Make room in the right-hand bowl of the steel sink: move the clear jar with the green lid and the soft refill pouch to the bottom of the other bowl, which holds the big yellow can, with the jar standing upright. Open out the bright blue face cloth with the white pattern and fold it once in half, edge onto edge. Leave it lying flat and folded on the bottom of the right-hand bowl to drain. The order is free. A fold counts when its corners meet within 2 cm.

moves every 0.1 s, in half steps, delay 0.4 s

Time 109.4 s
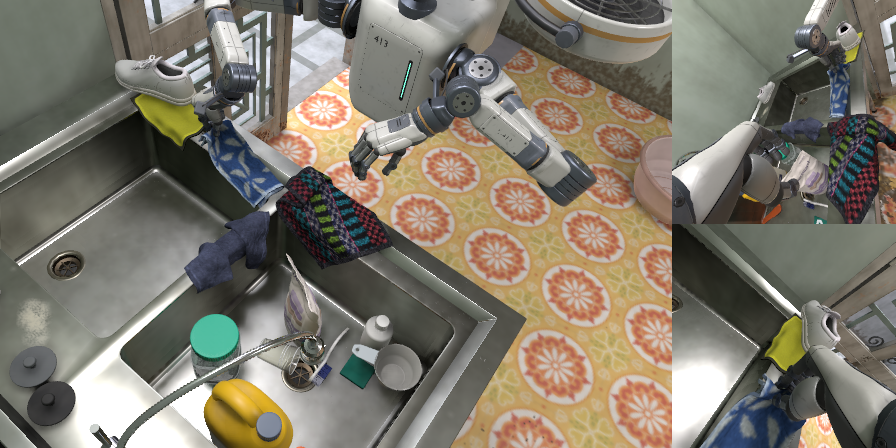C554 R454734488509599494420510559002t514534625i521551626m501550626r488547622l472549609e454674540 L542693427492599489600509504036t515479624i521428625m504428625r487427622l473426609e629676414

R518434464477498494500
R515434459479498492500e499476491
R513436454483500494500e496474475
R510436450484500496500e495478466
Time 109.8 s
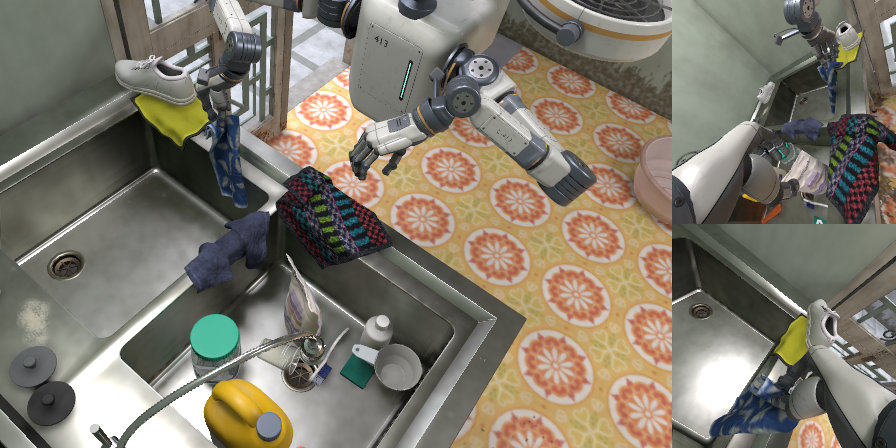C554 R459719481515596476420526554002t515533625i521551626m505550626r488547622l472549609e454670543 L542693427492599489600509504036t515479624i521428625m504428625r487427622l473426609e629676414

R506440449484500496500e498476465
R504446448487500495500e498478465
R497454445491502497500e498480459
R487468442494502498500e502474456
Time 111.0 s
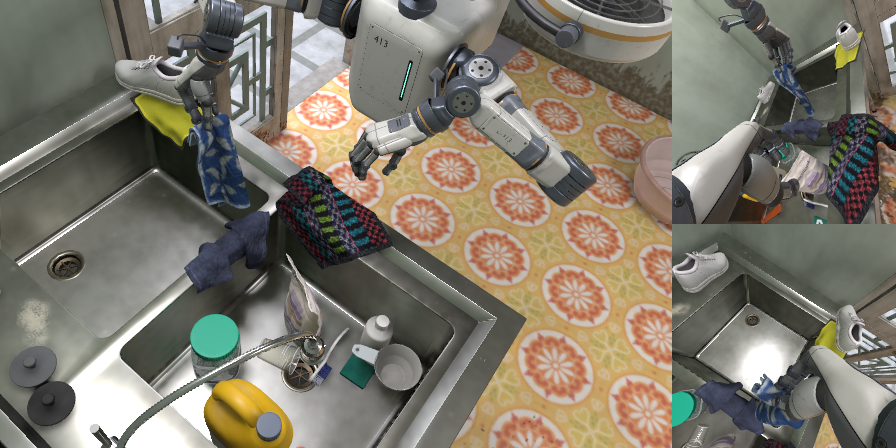C554 R455693445523588458423542548002t515533625i521550626m505550626r488547622l472549609e455657518 L542693427492599489600509504036t515479624i521428625m504428625r487427622l473426609e629676414

hold
hold
hold
hold
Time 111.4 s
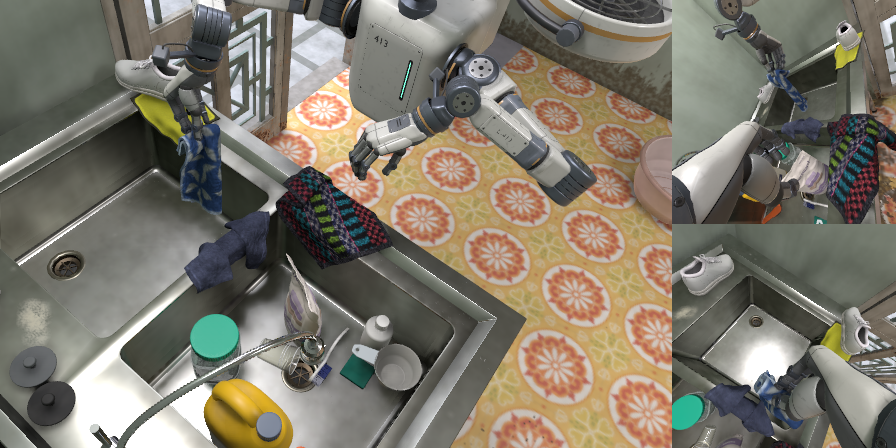C554 R453693440523588459423542548002t515533625i521550626m505550626r488547622l472549609e456657513 L542693427492599489600509504036t515479624i521428625m504428625r487427622l473426609e629676414

hold
hold
hold
hold
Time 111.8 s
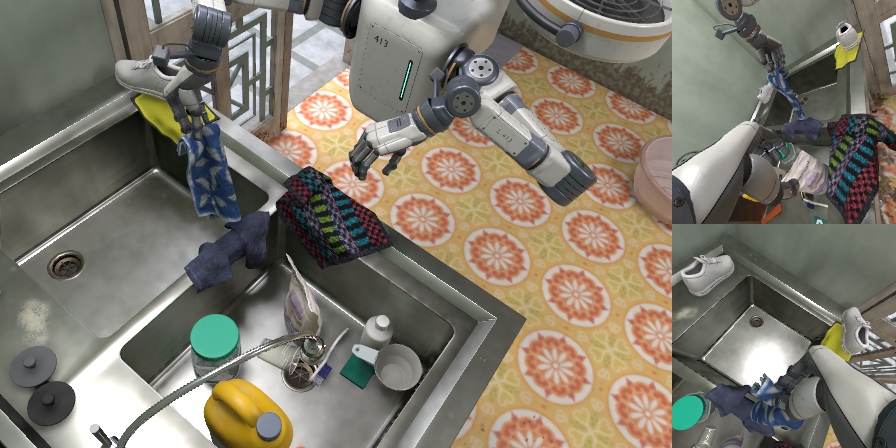C554 R453693440522588458423542549002t515533625i521550626m505550626r488547622l472549609e456657513 L542693427492599489600509504036t515479624i521428625m504428625r487427622l473426609e629676414

hold
hold
hold
hold
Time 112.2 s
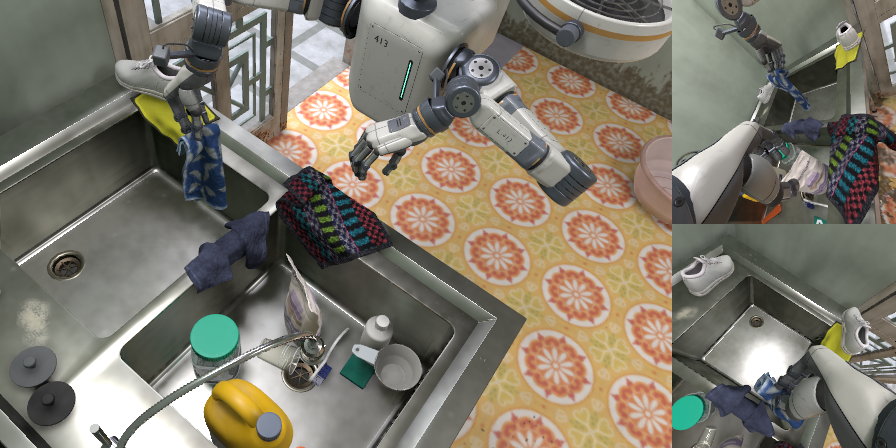C554 R453693440522588458423542549002t515533625i521550626m505550626r488547622l472549609e456657513 L542693427492599489600509504036t515479624i521428625m504428625r487427622l473426609e629676414

hold
hold
hold
hold
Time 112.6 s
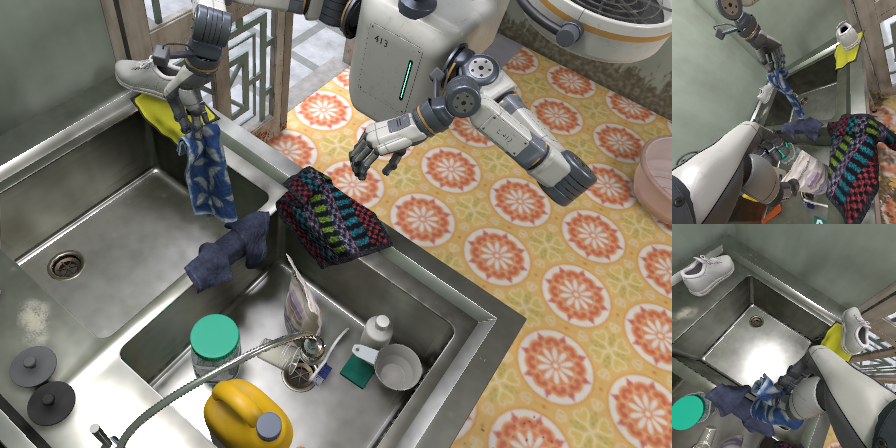C554 R453693440522588458423542549002t515533625i521550626m505550626r488547622l472549609e456657513 L542693427492599489600509504036t515479624i521428625m504428625r487427622l473426609e629676414

hold
hold
hold
hold
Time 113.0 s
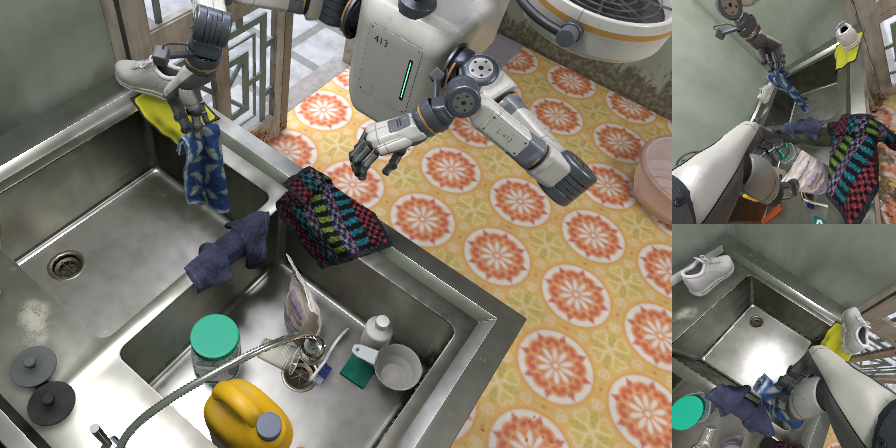C554 R453693440522588458423542549002t515533625i521550626m505550626r488547622l472549609e456657513 L542693427492599489600509504036t515479624i521428625m504428625r487427622l473426609e629676414

hold
hold
hold
hold
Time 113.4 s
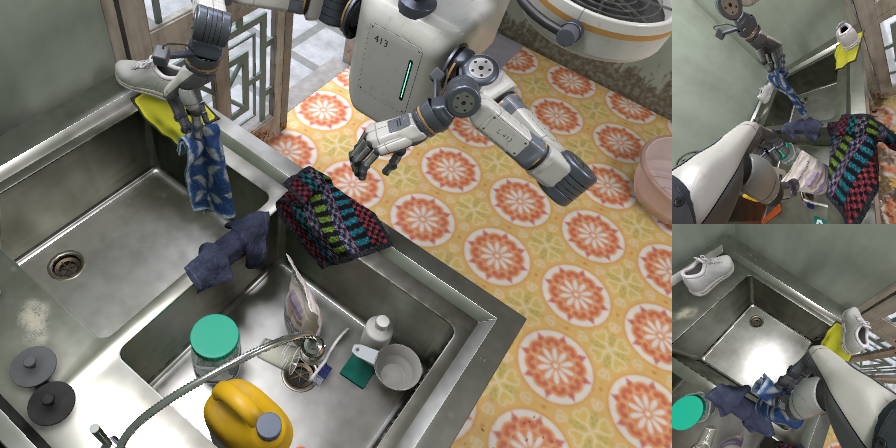C554 R453693440522588458423542549002t515533625i521550626m505550626r488547622l472549609e456657513 L542693427492599489600509504036t515479624i521428625m504428625r487427622l473426609e629676414

hold
hold
hold
hold
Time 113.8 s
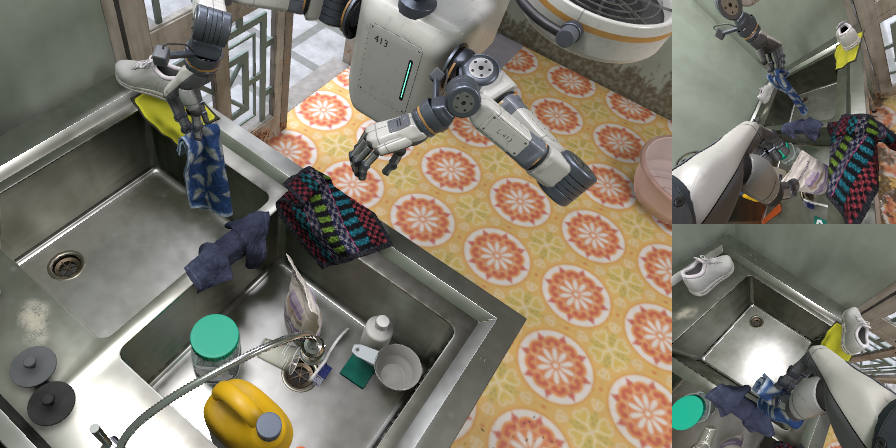C554 R453693440522588458423542549002t515533625i521550626m505550626r488547622l472549609e456657513 L542693427492599489600509504036t515479624i521428625m504428625r487427622l473426609e629676414

hold
hold
hold
hold
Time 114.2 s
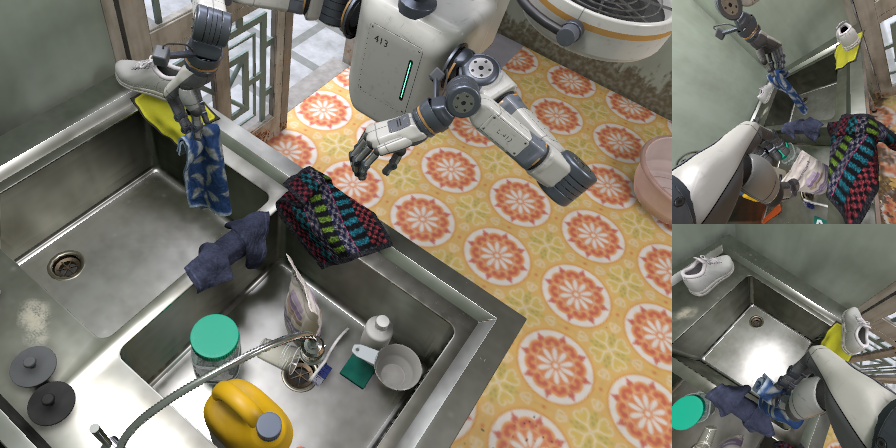C554 R453693440522588458423542549002t515533625i521550626m505550626r488547622l472549609e456657513 L542693427492599489600509504036t515479624i521428625m504428625r487427622l473426609e629676414

hold
hold
hold
hold
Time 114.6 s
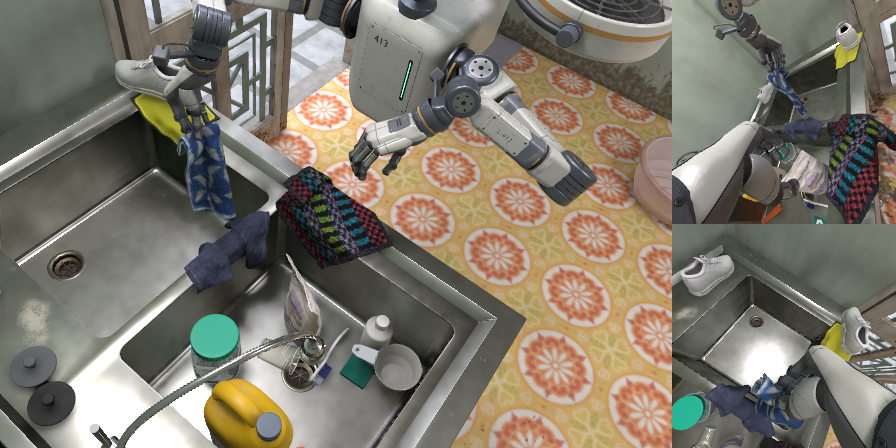C554 R453693440522588458423542549002t515533625i521550626m505550626r488547622l472549609e456657513 L542693427492599489600509504036t515479624i521428625m504428625r487427622l473426609e629676414

hold
hold
hold
hold
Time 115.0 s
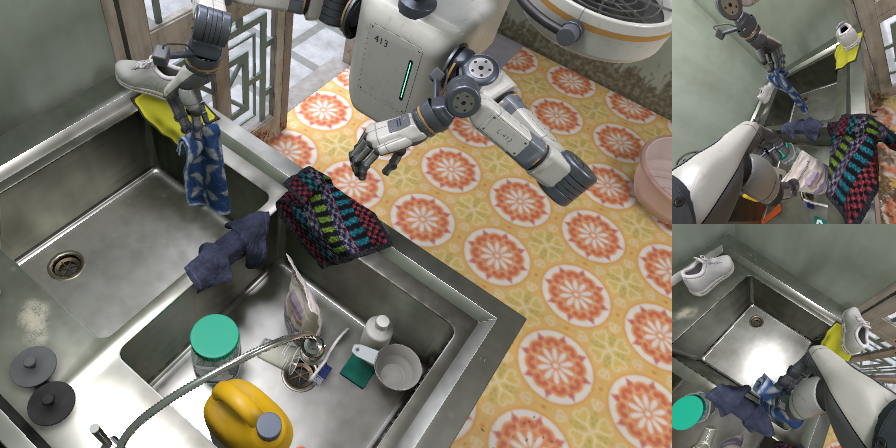C554 R453693440522588458423542549002t515533625i521550626m505550626r488547622l472549609e456657513 L542693427492599489600509504036t515479624i521428625m504428625r487427622l473426609e629676414

hold
Re502490501
Re504474506
Re507464509
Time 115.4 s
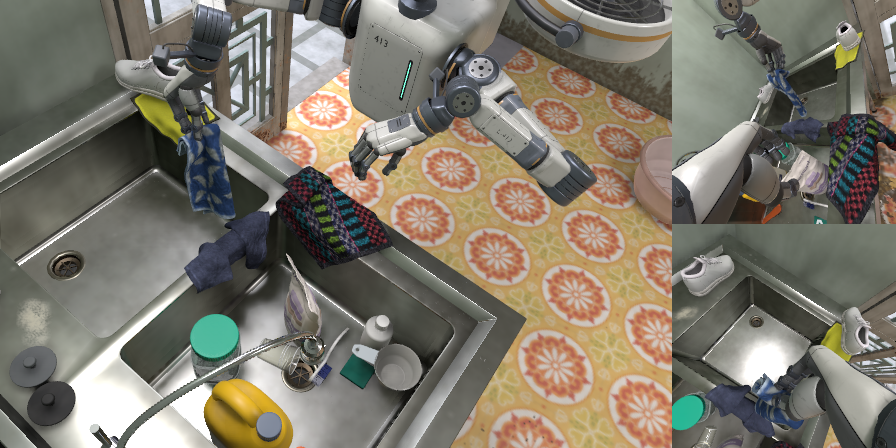C554 R453693440522588458423542548002t515533625i521550626m505550626r488547622l472549609e456657513 L542693427492599489600509504036t515479624i521428625m504428625r487427622l473426609e629676414

Re510462508
Re511464506
Re511464504
Re513462505
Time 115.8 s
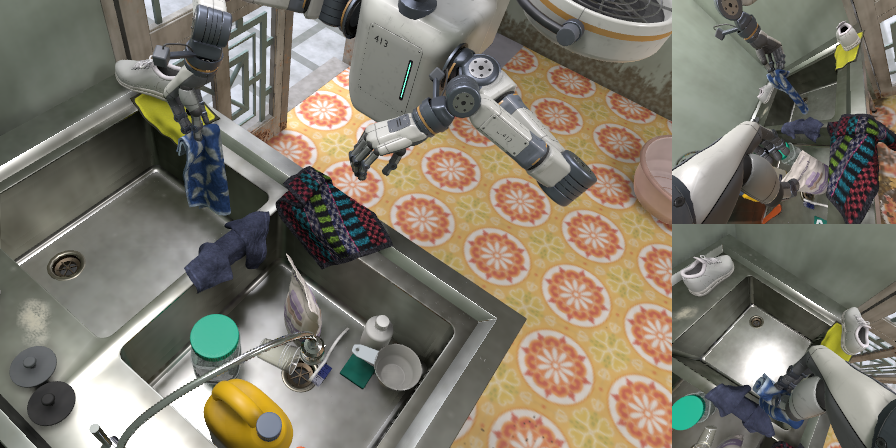C554 R453693440522588458424542549002t515533625i521550626m505550626r488547622l472549609e457652514 L542693427492599489600509504036t515479624i521428625m504428625r487427622l473426609e629676414

Re514466503
R500498500
hold
hold
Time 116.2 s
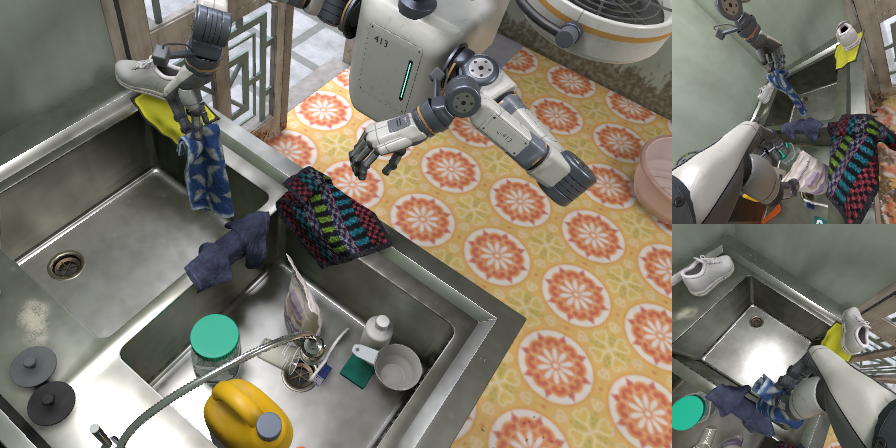C554 R453693440522588458424542549002t515533625i521550626m505550626r488547622l472549609e459644516 L542693427492599489600509504036t515479624i521428625m504428625r487427622l473426609e629676414

hold
hold
hold
R496500499501498503500
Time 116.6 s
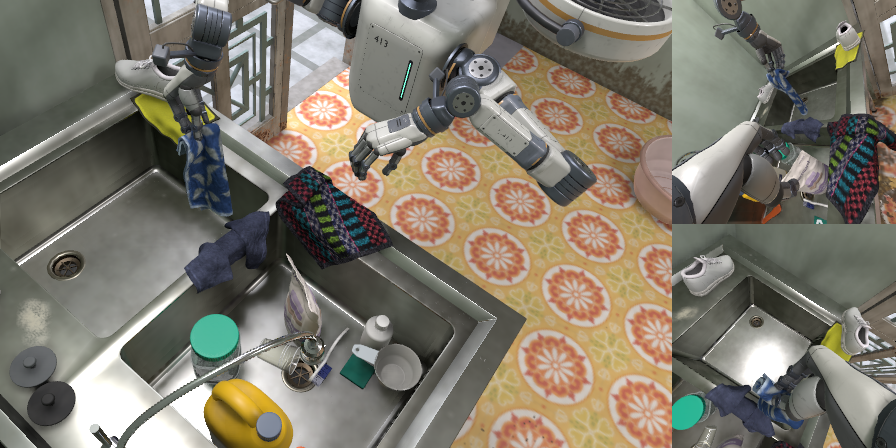C554 R453693440523588459424542549002t515533625i521550626m505550626r488547622l472549609e460642516 L542693427492599489600509504036t515479624i521428625m504428625r487427622l473426609e629676414

R490498498504498506500
R484496498507496511500
R478494496508496514500
R474494497511494517500
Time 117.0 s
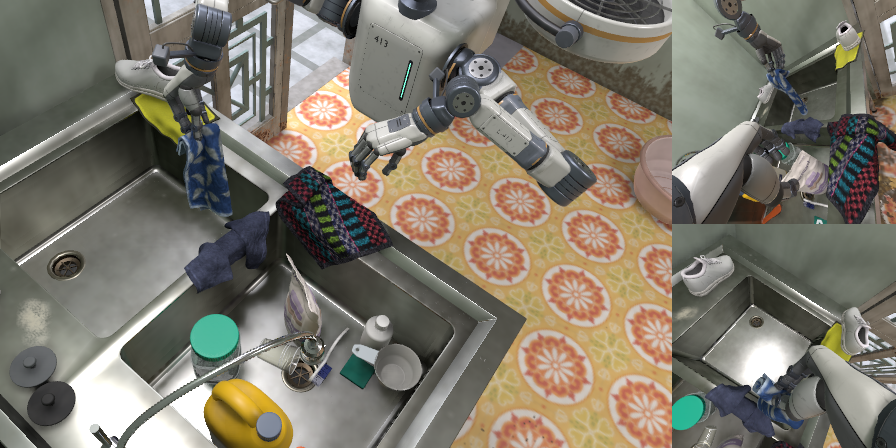C554 R453693440522588459423542548002t515533625i521550626m505550626r488547622l472549609e461642516 L542693427492599489600509504036t515479624i521428625m504428625r487427622l473426609e629676414

R472494496512494519500
R474498490513494518500
R474502484515492518500e517490466
R476508478515492516500
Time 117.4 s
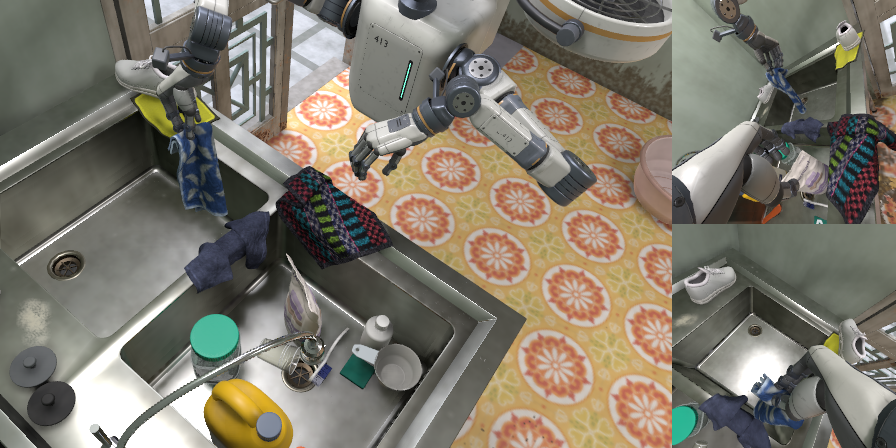C554 R448692440515593466418531548002t515533625i521551626m505550626r488547622l472549609e462640512 L542693427492599489600509504036t515479624i521428625m504428625r487427622l473426609e629676414

R478510473515492516500
R481514471514492514500
R483514472512492513500
R486510480509494510500
